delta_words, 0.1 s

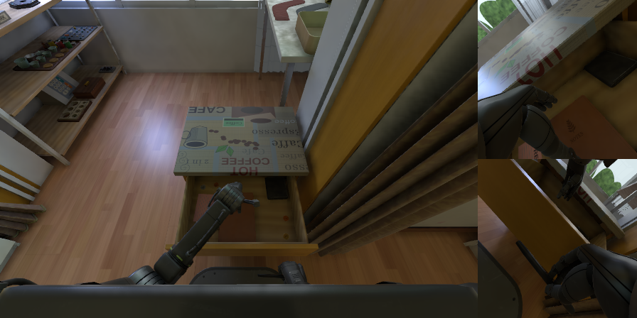R 148 729 50, 0 100 0, -15 0 99, 5, tips 14 29 104, 21 48 106, 5 45 106, -9 36 47, -19 35 43. L 2 698 304, 10 99 -10, 0 -10 -100, 81, tips 13 11 103, 18 -89 104, 3 -89 105, -10 -90 102, -24 -88 85. Base. Head 0 54. Camera 1193, 0 81 58, 100 0 0

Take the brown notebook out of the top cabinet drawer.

R close 5t502514495i498493498m500494497r500500500l500500500 L down 27 tipnear 1t500500500i500500500m500500500r500500500l500500501 B500500500 E499500
